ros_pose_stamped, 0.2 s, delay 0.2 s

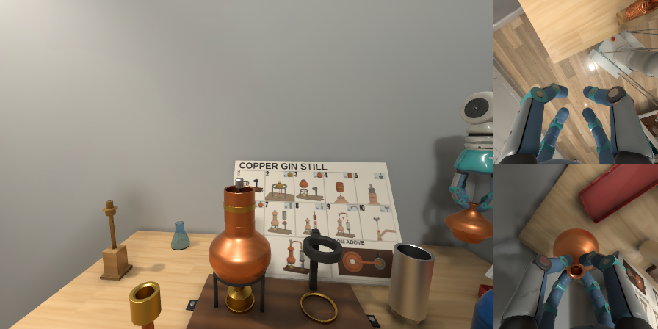R 362 -696 185, -1 -1 -100, 52 85 -1, 18, tips 0 -15 123, 16 0 123, 0 17 122, -16 0 123. L 403 226 346, 1 0 -100, -17 -99 -1, 32, tips 0 23 123, 22 0 123, 0 -23 123, -23 0 123. Base. Head -24 9. Camera 161 -38 349, 90 -40 -16, -41 -91 0
right_pose: {position: {x: 0.3618, y: -0.6964, z: 0.1854}, orientation: {x: -0.272, y: -0.962, z: 0.004, w: 0.002}}
right_gripper: {position: 0.0180}
right_thumb: {thumb_x: 0.0000, thumb_y: -0.0147, thumb_z: 0.1230}
right_index: {index_x: 0.0156, index_y: 0.0000, index_z: 0.1229}
right_middle: {middle_x: 0.0000, middle_y: 0.0167, middle_z: 0.1223}
right_ring: {ring_x: -0.0158, ring_y: 0.0000, ring_z: 0.1225}
left_pose: {position: {x: 0.4029, y: 0.2259, z: 0.3455}, orientation: {x: -0.996, y: 0.084, z: -0.004, w: 0.003}}
left_gripper: {position: 0.0320}
left_thumb: {thumb_x: 0.0000, thumb_y: 0.0229, thumb_z: 0.1232}
left_index: {index_x: 0.0225, index_y: 0.0000, index_z: 0.1232}
left_middle: {middle_x: 0.0000, middle_y: -0.0225, middle_z: 0.1232}
left_ring: {ring_x: -0.0227, ring_y: 0.0000, ring_z: 0.1229}
base: {forward: 0.0000, left: 0.0000, turn_left: 0.000}
head: {pan: -0.418, tilt: 0.157}

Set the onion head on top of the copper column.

right_pose: {position: {x: 0.3630, y: -0.6197, z: 0.2432}, orientation: {x: -0.272, y: -0.962, z: 0.003, w: 0.003}}
right_gripper: {position: 0.0028}
right_thumb: {thumb_x: 0.0000, thumb_y: -0.0008, thumb_z: 0.1160}
right_index: {index_x: -0.0043, index_y: 0.0010, index_z: 0.1119}
right_middle: {middle_x: 0.0000, middle_y: -0.0021, middle_z: 0.1124}
right_ring: {ring_x: 0.0021, ring_y: 0.0010, ring_z: 0.1126}
left_pose: {position: {x: 0.4030, y: 0.2260, z: 0.3454}, orientation: {x: -0.996, y: 0.084, z: -0.004, w: 0.002}}
left_gripper: {position: 0.0322}
left_thumb: {thumb_x: 0.0000, thumb_y: 0.0230, thumb_z: 0.1232}
left_index: {index_x: 0.0226, index_y: 0.0000, index_z: 0.1232}
left_middle: {middle_x: 0.0000, middle_y: -0.0227, middle_z: 0.1232}
left_ring: {ring_x: -0.0228, ring_y: 0.0000, ring_z: 0.1229}
